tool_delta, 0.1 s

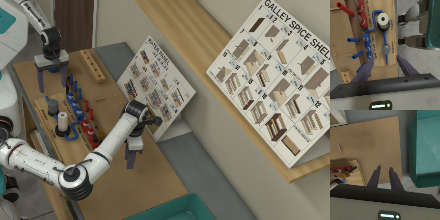R 60 1248 997, 0 100 0, 21 0 -98, 32. L -284 1285 1389, 0 100 0, -85 0 -53, 86. Base. Camera 1452, 11 69 71, 99 -15 0

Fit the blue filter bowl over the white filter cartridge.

R500500500 L463485476500500489500 B500500500
